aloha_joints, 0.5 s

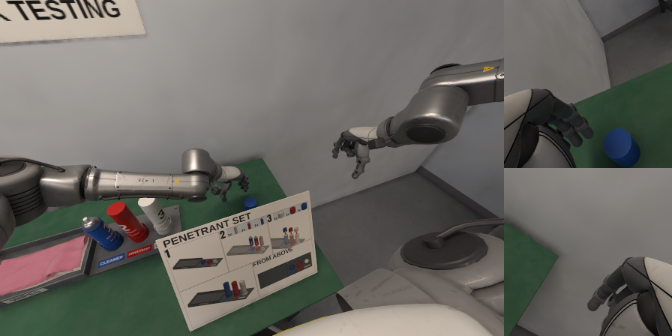R joints 33 132 -48 133 -95 30 -133, 395 -431 321, 0 0 -100, 99 -12 0, 48, tips 11 7 134, 16 95 136, 7 47 80, -11 43 71. L joints 81 28 -96 104 55 -36 37, 560 -135 127, -1 1 -100, -32 95 1, 72, tips 11 -7 134, 25 -95 136, 6 -95 136, -11 -96 131. Torso joints 834. Base. Head -22 44. Camera 131 -34 686, 66 -27 -70, -37 -93 0
[1.412, 0.489, -1.669, 1.807, 0.967, -0.624, 0.654, 0.70, 0.011, -0.007, 0.134, 0.025, -0.095, 0.136, 0.006, -0.095, 0.136, -0.011, -0.096, 0.131, 0.581, 2.309, -0.839, 2.330, -1.664, 0.520, -2.320, 0.46, 0.011, 0.007, 0.134, 0.016, 0.095, 0.136, 0.007, 0.047, 0.080, -0.011, 0.043, 0.071, 0.834, 0.000, 0.000, 0.000, -0.383, 0.768]

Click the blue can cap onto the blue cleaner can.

[1.419, 0.369, -1.679, 1.693, 1.018, -0.584, 0.575, 0.70, 0.012, -0.007, 0.134, 0.025, -0.096, 0.136, 0.006, -0.095, 0.136, -0.011, -0.096, 0.131, 0.582, 2.309, -0.836, 2.332, -1.664, 0.522, -2.318, 0.46, 0.012, 0.007, 0.134, 0.016, 0.095, 0.135, 0.007, 0.047, 0.080, -0.011, 0.043, 0.071, 0.834, 0.000, 0.000, 0.000, -0.382, 0.768]
